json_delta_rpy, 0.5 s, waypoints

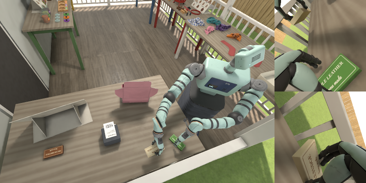R 712 -345 927, 21 -23 -95, 73 68 0, 47, tips 14 7 105, 19 70 106, 3 64 104. L 568 -183 840, 2 3 -100, -87 49 0, 78, tips 13 6 105, 18 -85 106, 4 -85 106. Base. Camera 1000 -438 1839, -59 -15 -79, -34 94 7

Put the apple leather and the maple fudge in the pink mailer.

{"right": {"position": {"x": -0.1, "y": -0.2, "z": 0.3}, "grip": 0.40, "thumb": {"thumb_x": 1.6, "thumb_y": 15.1, "thumb_z": -1.1}, "index": {"index_x": -0.9, "index_y": -14.0, "index_z": -1.5}, "middle": {"middle_x": -0.1, "middle_y": 0.4, "middle_z": -0.1}}, "left": {"position": {"x": 0.2, "y": -0.7, "z": -24.3}, "rotation": {"roll": 0.0, "pitch": 0.1, "yaw": -0.5}, "grip": 0.84, "thumb": {"thumb_x": 0.1, "thumb_y": -6.1, "thumb_z": -0.7}, "index": {"index_x": -0.1, "index_y": 5.1, "index_z": -0.7}, "middle": {"middle_x": 0.0, "middle_y": 6.7, "middle_z": -1.0}}}
